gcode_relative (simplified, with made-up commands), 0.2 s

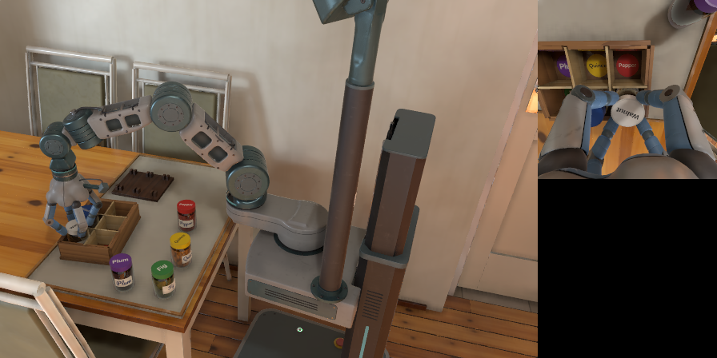R 631 217 101, 0 0 -100, 53 85 0, 47, tips 0 -32 156, 33 0 157, 0 34 157, -33 0 157. Base. Camera -196 1016 951, 28 -79 -55, -93 -36 4

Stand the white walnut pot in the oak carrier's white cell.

G91 G1 X0.0 Y0.0 Z0.0 A0.0 B0.0 C0.0 S32.3
